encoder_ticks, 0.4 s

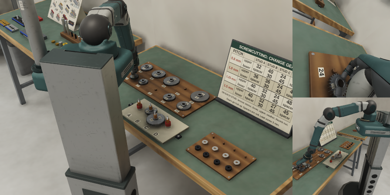R joints -14 93 65 -15 0, 657 164 14, 1 0 -100, 97 24 1, 12, tips 18 27 107, 18 65 108, 6 43 68. Torso joints 980. Base. Camera -1077 -696 1173, 75 35 -56, 36 -93 -9
1889,3111,2783,1872,2050,12,18,27,107,18,65,108,6,43,68,980,0,0,2048

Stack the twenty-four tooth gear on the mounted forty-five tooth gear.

1890,3108,2787,1871,2050,0,19,38,102,20,53,102,6,43,64,980,0,0,2048
